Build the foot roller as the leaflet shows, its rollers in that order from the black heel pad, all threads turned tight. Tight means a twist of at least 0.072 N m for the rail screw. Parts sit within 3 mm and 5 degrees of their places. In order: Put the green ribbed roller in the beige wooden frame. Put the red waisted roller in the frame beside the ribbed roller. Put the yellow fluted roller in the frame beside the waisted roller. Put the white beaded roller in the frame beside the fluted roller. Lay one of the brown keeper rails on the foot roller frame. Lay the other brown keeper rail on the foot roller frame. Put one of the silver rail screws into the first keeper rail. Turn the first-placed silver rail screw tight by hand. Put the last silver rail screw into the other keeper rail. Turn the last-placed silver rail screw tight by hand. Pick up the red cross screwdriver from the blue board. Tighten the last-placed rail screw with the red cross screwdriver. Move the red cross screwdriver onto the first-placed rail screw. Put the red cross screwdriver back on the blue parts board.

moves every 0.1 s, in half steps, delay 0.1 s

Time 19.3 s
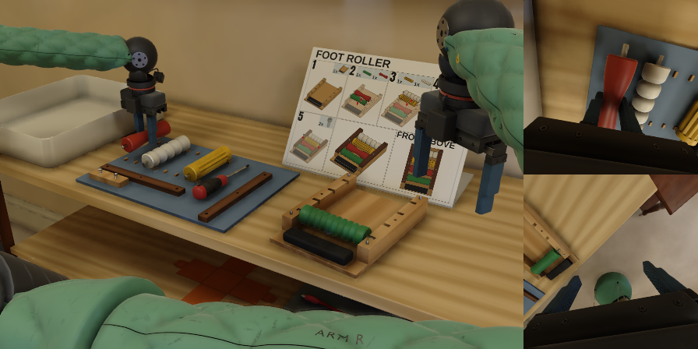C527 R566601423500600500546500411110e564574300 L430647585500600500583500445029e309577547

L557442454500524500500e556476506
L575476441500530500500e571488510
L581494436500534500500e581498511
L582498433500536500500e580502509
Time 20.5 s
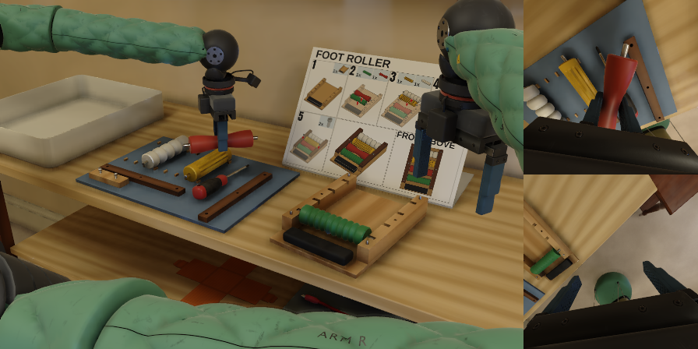C527 R566601423500600500546500411110e564574300 L481637545500600500523500403029e353568548

L582496433499534498500e600508483
L582496433499534498500e598508479
L582496433500536500500e602512475
L582496433502536499500e600512471
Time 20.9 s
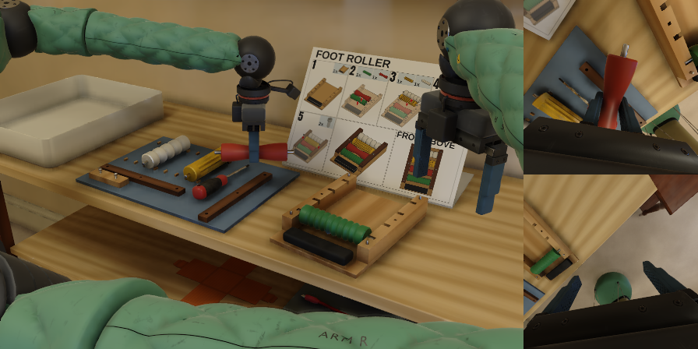C527 R566601423500600500546500411110e564574300 L498637532500600500500500400029e372569545

L582498433501536497500e603516468
L580496434499534498500e597516464
L582496433500534500500e598518459
L582494433502534499500e598516454
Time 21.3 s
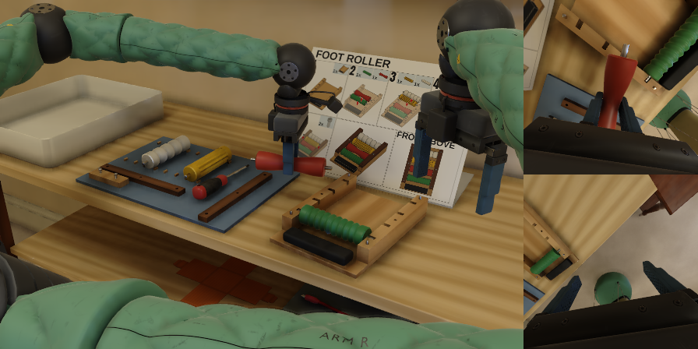C527 R566601423500600500546500411110e564574300 L519637516500600500469500405029e392570538

L580496434501534497500e594516452
L581498431499536498500e598520445
L573510441500532500500
L563526448500528500500
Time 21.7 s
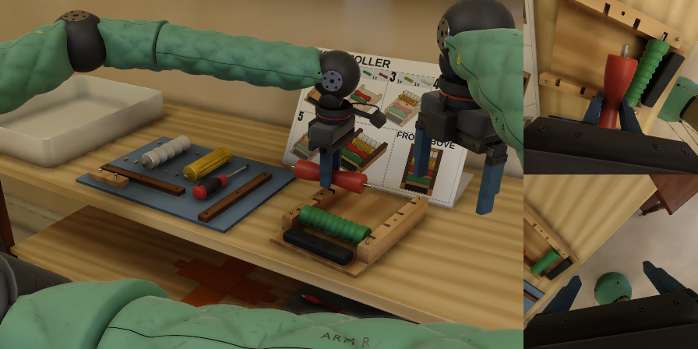C527 R566601423500600500546500411110e564574300 L538637501499600500445500416029e411572528

L538540469501516497500
L512542489501506497500
L499526498
hold
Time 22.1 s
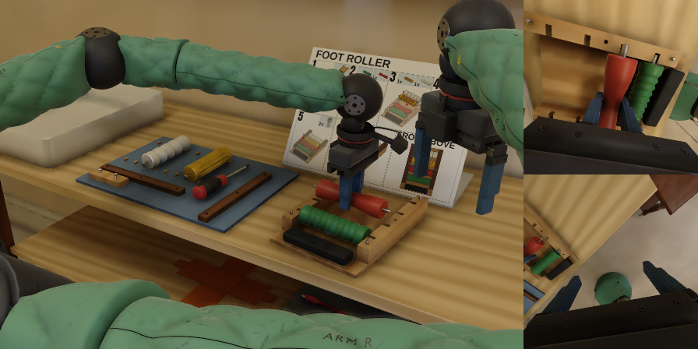C527 R566601423500600500546500411110e564574300 L545646496500600500437500423029e421578522

L496496497
hold
L497500499
L497518499e513514491
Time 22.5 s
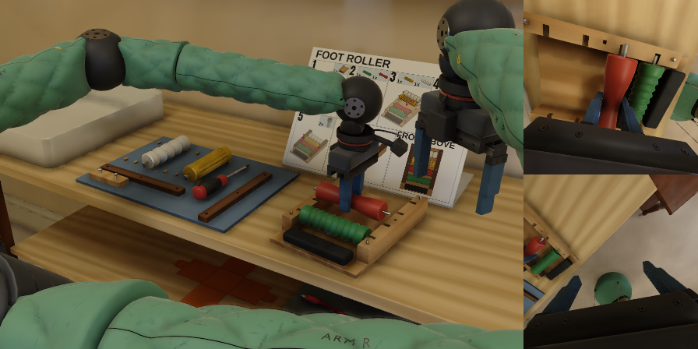C527 R566601423500600500546500411110e564574300 L545647495500600500437500423029e421579522

L499534498
L499532498
L497522499
L497508499
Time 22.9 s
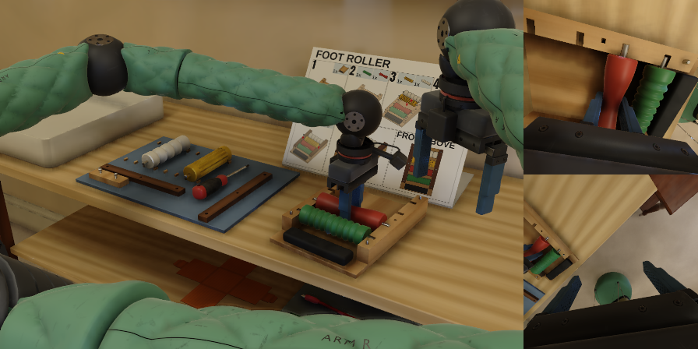C527 R566601423500600500546500411110e564574300 L545654495500600500436500423029e422582522

hold
hold
hold
L496498500500500500520
hold
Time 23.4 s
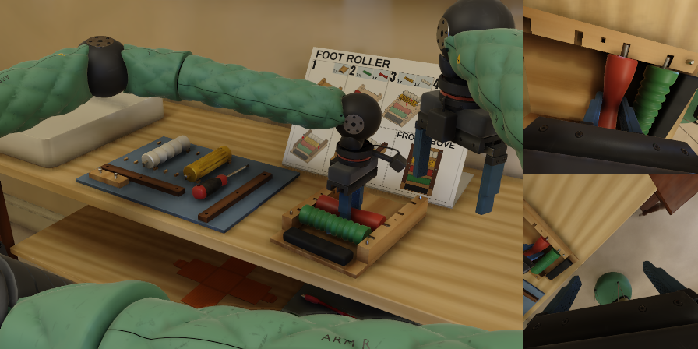C527 R566601423500600500546500411110e564574300 L545654495500600500436500423029e422582522

hold
hold
hold
hold
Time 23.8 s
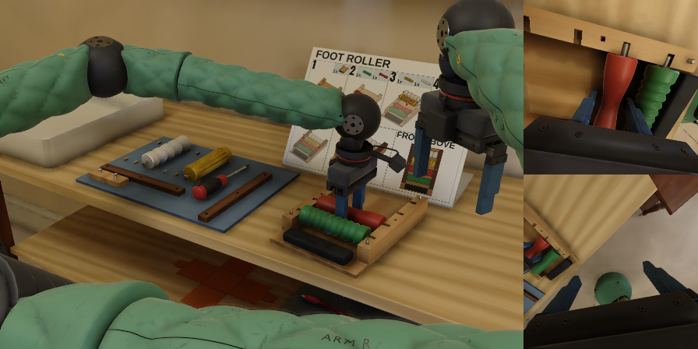C527 R566601423500600500546500411110e564574300 L545655495500600500436500423049e422583522

hold
hold
L499466498
L496432500500498500500e509478491
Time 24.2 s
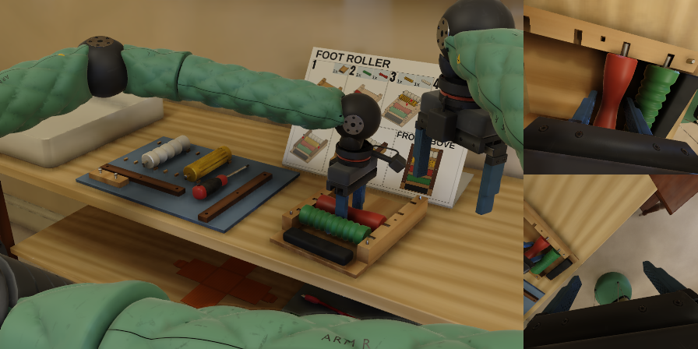C527 R566601423500600500546500411110e564574300 L545654495500600500436500423049e422583522

L482416512500490500500e493462499
L466426525500480500500e481470510
L455454538500472500500e467482520
L445482545500466500500e460494526
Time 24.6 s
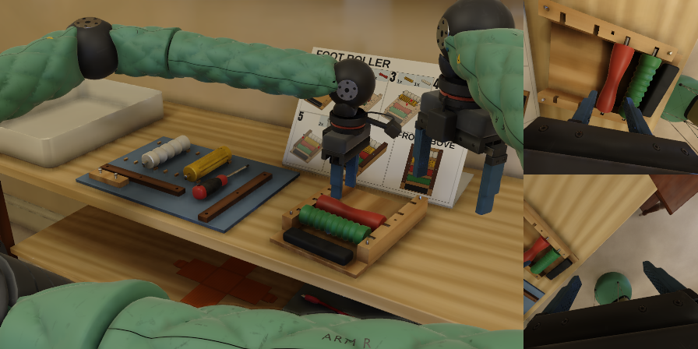C527 R566601423500600500546500411110e564574300 L541638499500600500445500416049e417574524

L441498550500464500500e453500530
L443500546500464500500e458504527
L441500547500464500500e453504527
L442502545498464501500e459508524
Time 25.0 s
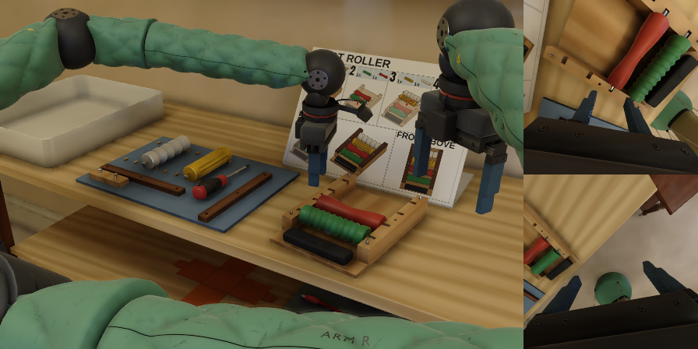C527 R566601423500600500546500411110e564574300 L529638510500600501470501405049e405571532

L441502547498464501500e456506524
L441500547500464500500e455504522
L441500550500464500500e452502521
L443500546500464500500
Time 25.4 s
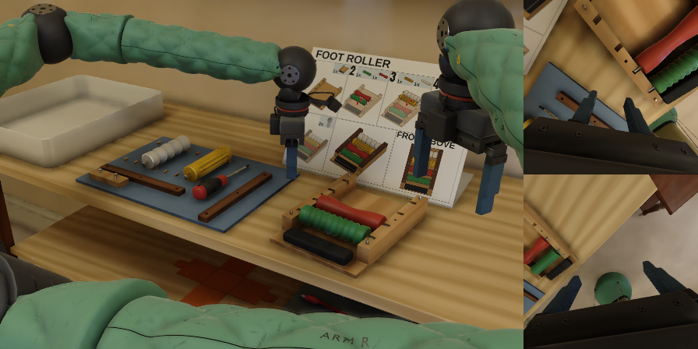C527 R566601423500600500546500411110e564574300 L516639520500600500498500400049e392570538

L443500546500464500500
L441502547500464500500
L441502547500464500500e456502515
L443500546500466500500
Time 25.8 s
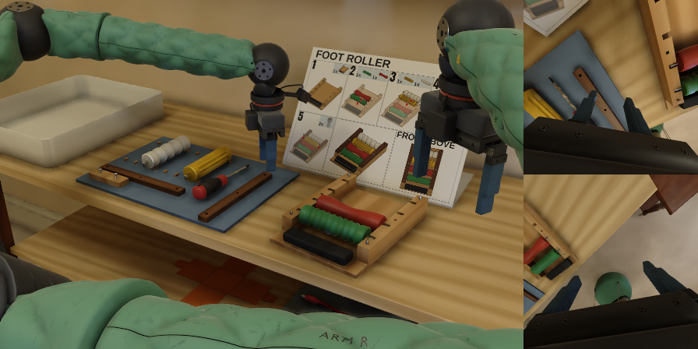C527 R566601423500600500546500411110e564574300 L504640531500600500525500403049e379570543

L441500547500464500500
L443502546500464500500
L441502547500464500500e460504510
L443500546498466501500e461500507
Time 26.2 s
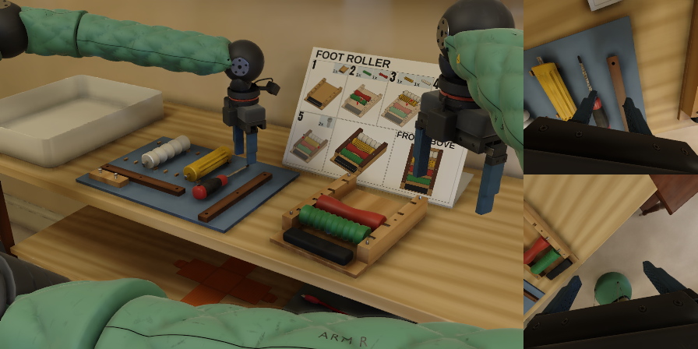C527 R566601423500600500546500411110e564574300 L491641541501600500551500414049e366569546

L441500547500464500500
L441500547500464500500
L443500546500466500500
L447502544500466500500e466504505
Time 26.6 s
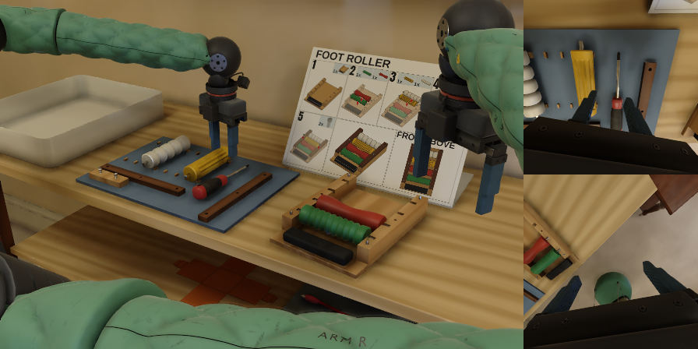C527 R566601423500600500546500411110e564574300 L479642552500600500572500431049e354569548

L455500535500472500500
L466498525500480500500
L479500516
hold
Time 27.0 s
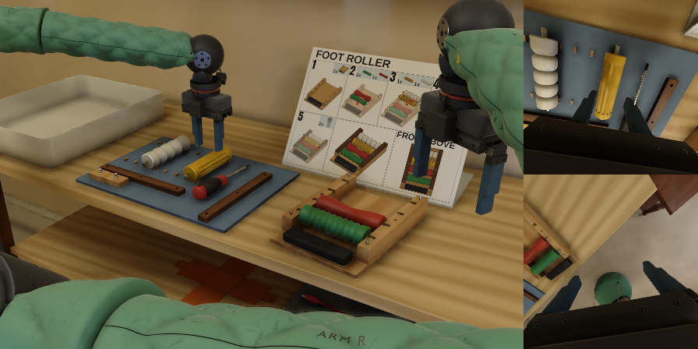C527 R566601423500600500546500411110e564574300 L470642559500600500584500446049e345569549

hold
hold
L497518499500498500505
L496538500
L496548500e518526504
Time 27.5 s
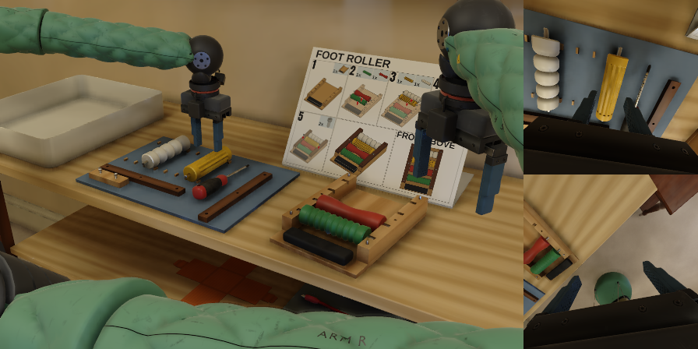C527 R566601423500600500546500411110e564574300 L470644560500600500584500446052e345570549

L497544499e520522503
L499536498
L497528499
L497514499
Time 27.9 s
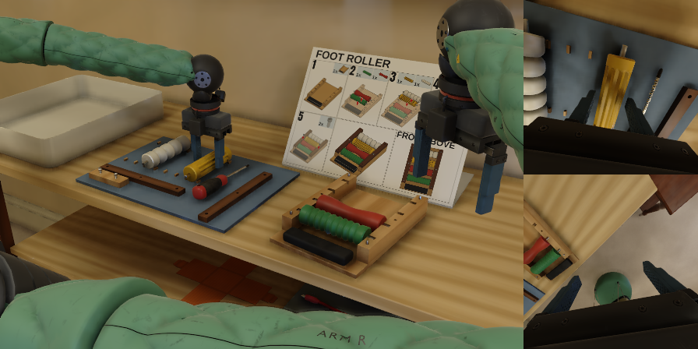C527 R566601423500600500546500411110e564574300 L470654560500600500584500446054e346574550

hold
hold
L497496499500500500460
L497496499500500500460
L497498499500500500460
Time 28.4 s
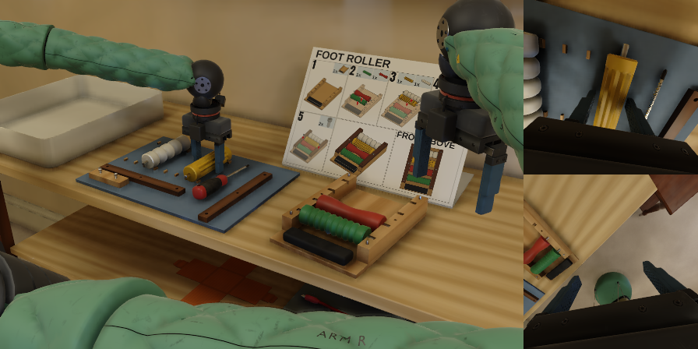C527 R566601423500600500546500411110e564574300 L470656559500600500584500446054e346575550

L497498499500500500460
hold
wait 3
L497464499
L501428497500502500500e511472494
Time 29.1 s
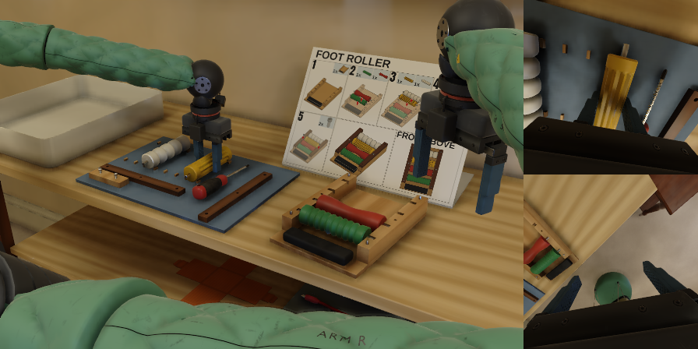C527 R566601423500600500546500411110e564574300 L470656559500600500584500446039e346575550

L514410488500510500500e523464492
L532416476500520500500e541472492
L548444467500530500500e557486492
L559476462500536500500e570498492
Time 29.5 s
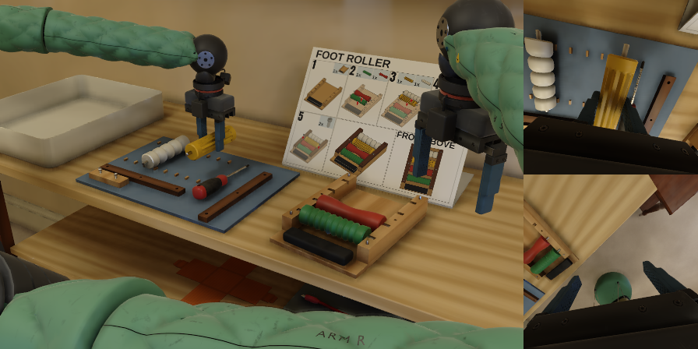C527 R566601423500600500546500411110e564574299 L474640557500600500580500440039e348567548

L564492459500538500500
L564494459502538499500
L562496455502538499500
L560496456500536500500e577512486
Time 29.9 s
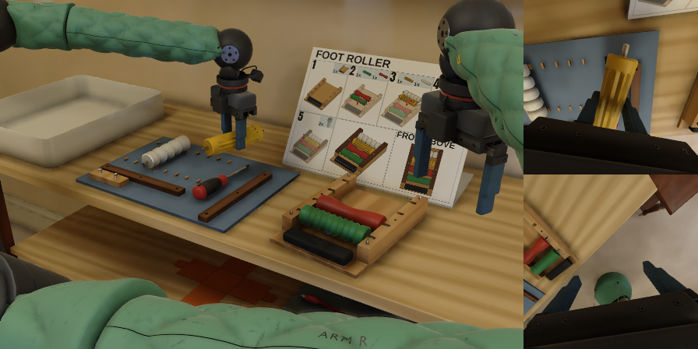C527 R567601423500600500546500411110e564574300 L488637548500600500559500420039e362567547

L561496458499536498500e576512484
L561496458499536498500e575514483
L563496457500538500500e580516480
L562496460502538499500e579516478
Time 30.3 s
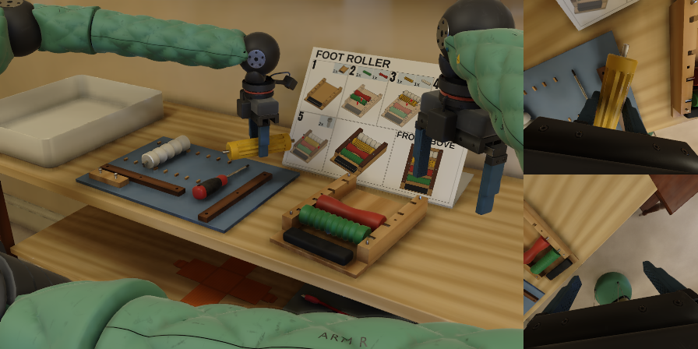C527 R566601423500600500546500411110e564574300 L502637539500600500535500406039e376568543

L563496457502538499500e575518475
L561498458500536500500e578518472
L561496458500536500500e577518470
L561494458499538498500e576518468
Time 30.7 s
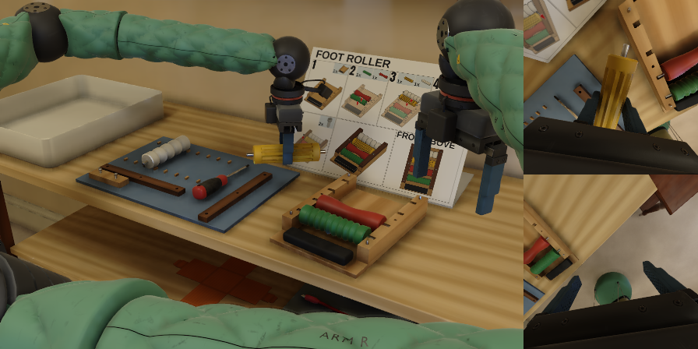C527 R566601423500600500546500411110e564574300 L517637530499600500507500400039e391570539

L563496457499538498500e579520465
L561496458502538499500e579522462
L560496459502536499500e574520460
L561498458499536498500e577520457
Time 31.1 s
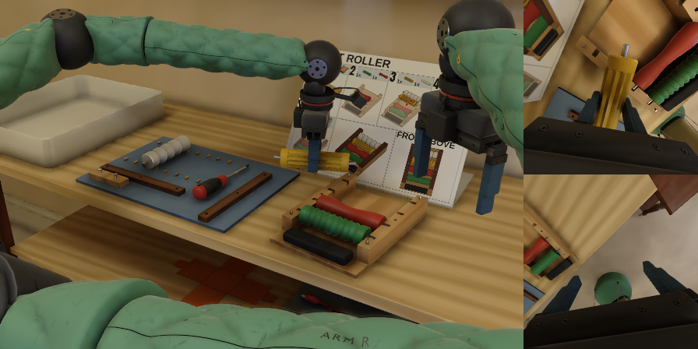C527 R566601423500600500546500411110e564574300 L531637521499600500478500403039e405572532

L561496458499538498500e575518453
L561496458502538499500
L560508459502536499500
L554524462500532500500
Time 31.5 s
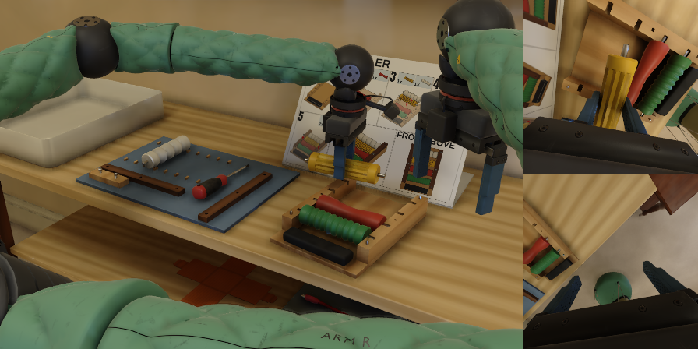C527 R566601423500600500546500411110e564574300 L545637512500600500451500413039e419574523

L532540476499520498500
L512544489501510497500e531538481
L500528500e520520487
Le518516488
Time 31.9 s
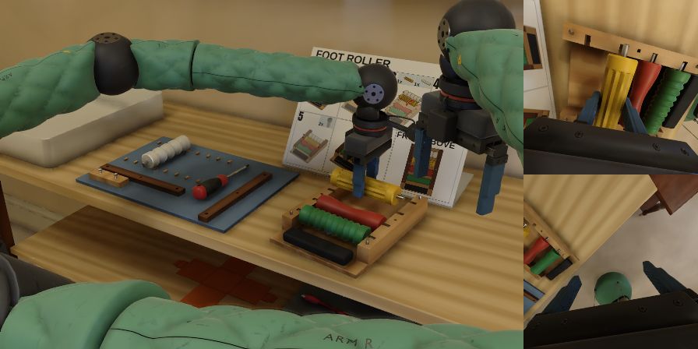C527 R566601423500600500546500411110e564574300 L554645506500600500437500422039e427580518

hold
hold
L499516498
L499536498
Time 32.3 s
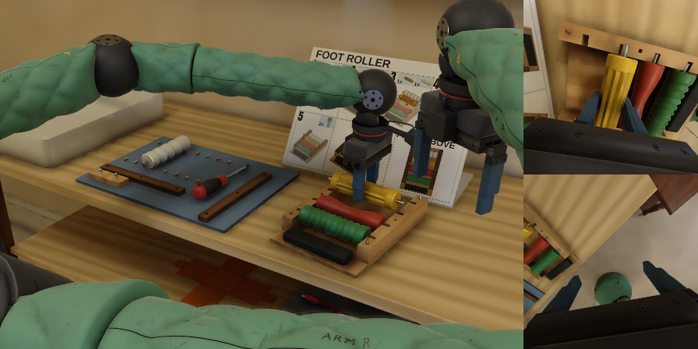C527 R566601423500600500546500411110e564574300 L554647506500600500437500423039e427581518

L497536499
L497522499e514518488
L497510499e516514487
hold
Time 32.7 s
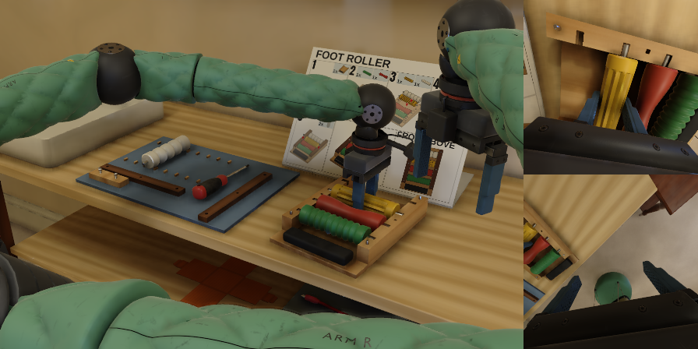C527 R566601423500600500546500411110e564574300 L554654506500600500437500423039e428584518

hold
hold
L496500497500500500510
hold
hold
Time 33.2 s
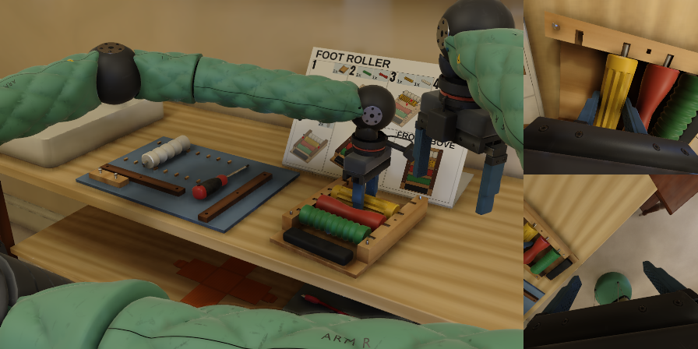C527 R566601423500600500546500411110e564574300 L554654506500600500437501423039e428585518

hold
L497496499
hold
hold
